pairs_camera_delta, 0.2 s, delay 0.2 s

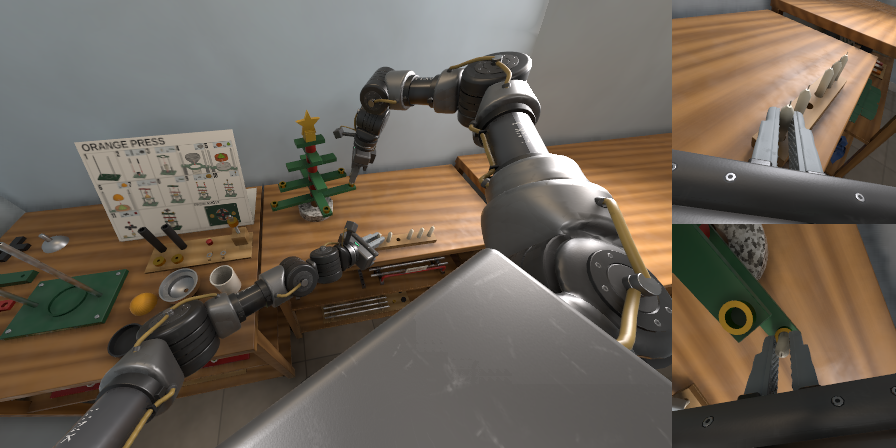R 58 -162 771, -21 62 76, 9 -76 65, 13. L 128 44 684, 73 -27 62, 64 59 -50, 11. Camera 592, 0 -65 -76

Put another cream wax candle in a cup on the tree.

R: position x=+1 y=-6 z=-6 rotation rx=+0.0 ry=+0.2 rz=-0.2 grip=+13 | L: position x=+0 y=-4 z=-4 rotation rx=-0.1 ry=-0.1 rz=+0.1 grip=-4
